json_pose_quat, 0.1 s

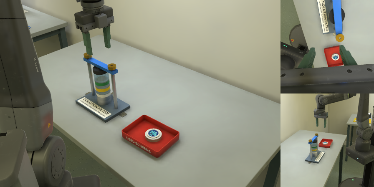R 438 -168 281, 0 0 -100, 55 -84 0, 60. Camera -444 -193 668, 83 -10 -55, -14 -99 -4
{"arm": {"position": [0.438, -0.168, 0.281], "rotation": [0.001, 0.959, 0.285, 0.000], "gripper": 0.060}}

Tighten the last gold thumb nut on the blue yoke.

{"done": true}
